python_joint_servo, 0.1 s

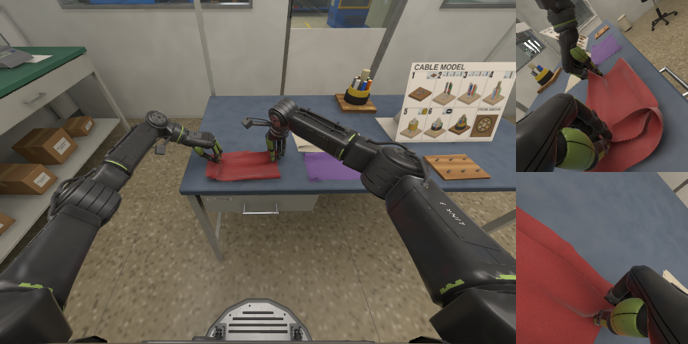R joints 76 12 -77 60 58 -76 42, 616 -51 825, -26 -3 -96, 96 9 -27, 0, tips 12 45 125, 17 54 126, 3 50 126, -13 47 122, -27 49 109. L joints 63 26 -48 45 104 -78 -79, 606 163 823, 3 -27 -96, -13 95 -27, 0, tips 14 -47 122, 21 -58 126, 4 -51 124, -13 -49 121, -28 -51 109. Torso joints 352. Base. Head 0 48. Camera 103 1 1319, 67 0 -74, 0 -100 0
right.servo_j([1.331, 0.208, -1.339, 1.040, 1.020, -1.321, 0.731])
right.gripper.move(0.000)
right.move_thumb(0.012, 0.045, 0.125)
right.move_index(0.017, 0.054, 0.126)
right.move_middle(0.003, 0.050, 0.126)
right.move_ring(-0.013, 0.047, 0.122)
right.move_little(-0.027, 0.049, 0.109)
left.servo_j([1.100, 0.457, -0.836, 0.780, 1.811, -1.358, -1.373])
left.gripper.move(0.000)
left.move_thumb(0.014, -0.047, 0.122)
left.move_index(0.021, -0.058, 0.126)
left.move_middle(0.004, -0.051, 0.124)
left.move_ring(-0.013, -0.049, 0.121)
left.move_little(-0.028, -0.051, 0.109)
torso.move(0.352)
base.move(0.000, 0.000, 0.000)
head.move(0.001, 0.837)

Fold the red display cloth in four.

right.servo_j([1.332, 0.209, -1.338, 1.040, 1.020, -1.321, 0.729])
right.move_thumb(0.017, 0.070, 0.114)
right.move_index(0.019, 0.036, 0.119)
right.move_middle(0.005, 0.043, 0.122)
left.servo_j([1.113, 0.451, -0.851, 0.785, 1.790, -1.354, -1.340])
left.gripper.move(0.003)
left.move_thumb(0.015, -0.034, 0.125)
left.move_index(0.021, -0.060, 0.125)
left.move_middle(0.004, -0.059, 0.125)
left.move_ring(-0.013, -0.062, 0.122)
left.move_little(-0.028, -0.061, 0.109)
